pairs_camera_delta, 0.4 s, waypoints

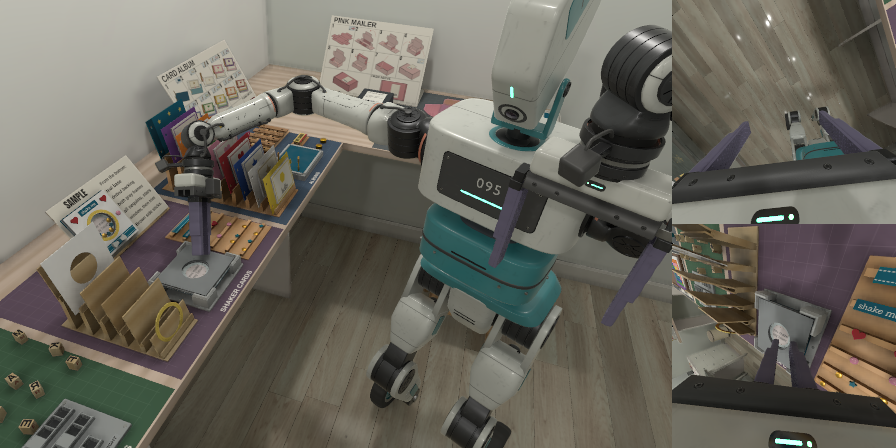R -305 58 1029, 4 100 -1, 22 0 98, 20. L 261 70 551, -4 78 62, -76 -43 49, 128. Base. Camera 1603, 4 -78 -62

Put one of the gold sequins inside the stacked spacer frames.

R: position x=+26 y=-14 z=+11 rotation rx=+9.0 ry=-22.8 rz=-6.6 | L: position x=+0 y=+0 z=+0
